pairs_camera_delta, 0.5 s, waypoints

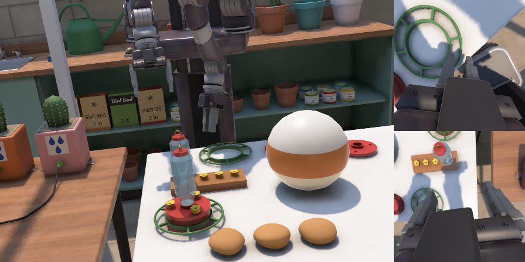R -130 -124 1356, 16 98 -11, -98 15 -10, 94. L 44 -8 1587, -9 100 1, -60 -6 80, 21. Camera 616, -11 -93 -34

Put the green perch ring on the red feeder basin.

R: position x=+0 y=+0 z=+0 | L: position x=-13 y=+57 z=+0 rotation rx=+0.1 ry=-2.3 rz=+1.0
